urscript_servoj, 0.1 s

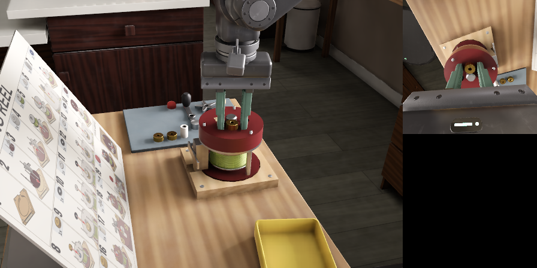R joints -23 43 83 0 53 -80, 566 141 121, 0 0 -100, 98 22 0, 29. Torso joints 471. Camera 480 811 515, 17 -83 -53, -98 -21 1
servoj([-0.3972, 0.7543, 1.4500, -0.0034, 0.9337, -1.3949])
rq_move(188)
set_torso([0.471])

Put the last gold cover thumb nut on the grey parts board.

servoj([-0.3952, 0.7557, 1.4451, 0.0042, 0.9419, -1.4013])
rq_move(255)
